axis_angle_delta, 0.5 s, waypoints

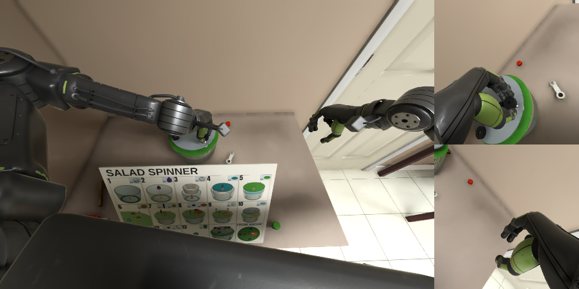R 453 -268 197, -1 0 -100, 90 45 -1, 33, tips 15 23 124, 24 71 125, 7 70 125, -10 40 66, -21 39 60. L 414 102 163, 1 0 -100, -99 14 -1, 18, tips 15 -28 124, 24 -61 125, 6 -61 125, -10 -43 56, -22 -42 51. Base. Head 9 56. Camera 93 9 604, 55 8 -83, 15 -99 0

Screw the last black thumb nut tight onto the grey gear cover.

right position: 0.0 0.0 0.0; gripper: 3.3; thumb: 0.0 0.0 0.0; middle: 0.0 0.0 0.0; ring: 0.0 0.0 0.0; little: 0.0 0.0 0.0
left position: 0.1 0.1 -1.3; gripper: 0.3; thumb: 0.1 -1.8 -0.5; index: -0.2 0.8 -0.3; middle: 0.0 1.0 -0.4; ring: 0.0 0.0 0.0; little: 0.0 0.0 0.0
base: 0.0 0.0 0.0
